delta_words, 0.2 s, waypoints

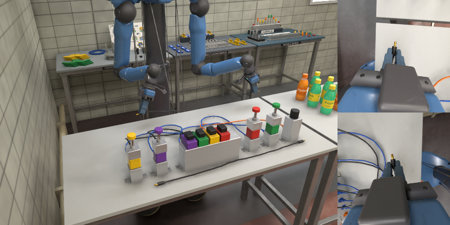R -159 662 1277, -31 89 -32, -43 17 89, 13. L 513 660 1523, 37 90 24, 27 14 -95, 13. Base. Camera 1629, -1 47 88, 100 2 0

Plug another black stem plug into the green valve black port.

R right 18 up 21 near 42 ccw 6 close 13 L right 14 up 24 near 43 tipaway 0 close 12 B500500500
